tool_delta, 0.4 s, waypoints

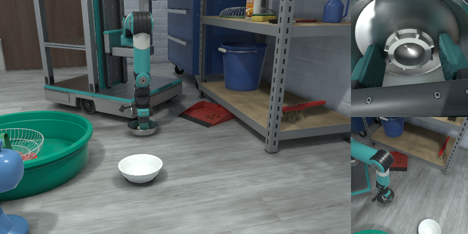R -158 578 1464, 0 100 0, -18 0 98, 73. Camera 607, 0 34 94, 100 0 0

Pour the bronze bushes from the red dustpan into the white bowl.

R486506466500499497498
